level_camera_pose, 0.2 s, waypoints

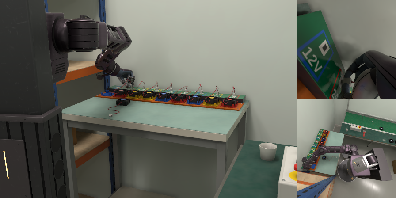R -96 350 1591, 54 82 -17, 47 -12 87, 3, tips 12 28 90, 16 49 93, 5 38 54, -8 36 47, -19 35 43. Base. Camera 379, -1 25 97, 100 3 0
R476588648554582483547488587003t500500500i500500500m500500500r500500500l500500500 B500500500

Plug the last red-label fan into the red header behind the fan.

R476589648554582484547486587000t505524484i506475479m500500499r500499500l501500500
